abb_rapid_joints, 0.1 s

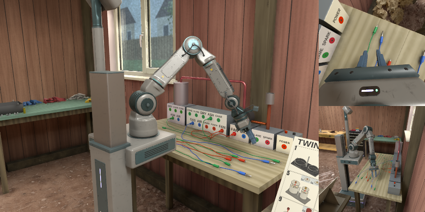R joints 21 40 -26 114 33 2 -1, 442 -413 96, 18 -47 -86, -93 -36 0, 26. Torso joints 569. Base. Camera -765 -890 522, 71 67 -19, 68 -73 -2
MoveAbsJ [21.0,40.4,-26.2,114.3,33.1,2.2,-1.3], vmax, fine, tool0;
g_MoveTo 26.1;
Set_torso [569.4];
Set_base [0.0,0.0,0.0];

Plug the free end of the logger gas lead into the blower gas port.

MoveAbsJ [25.5,45.2,-25.1,109.9,34.0,2.2,-0.4], vmax, fine, tool0;
